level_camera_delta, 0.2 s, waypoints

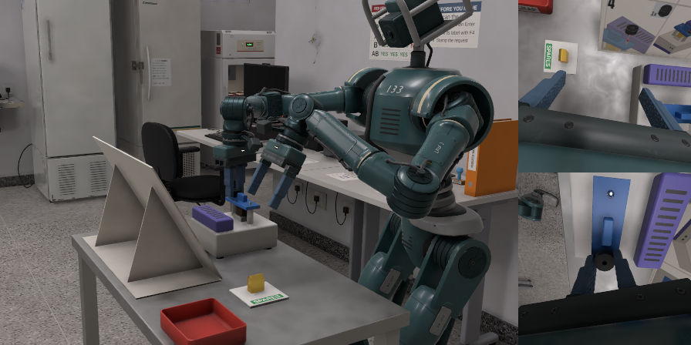R -58 372 1442, -1 100 0, -66 0 -75, 26. L 13 328 1232, -44 88 -18, -39 -1 92, 110. Base. Camera 503, 0 22 98, 100 -1 0

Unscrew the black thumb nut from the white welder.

R500500500501447499492 L500500500 B500500500
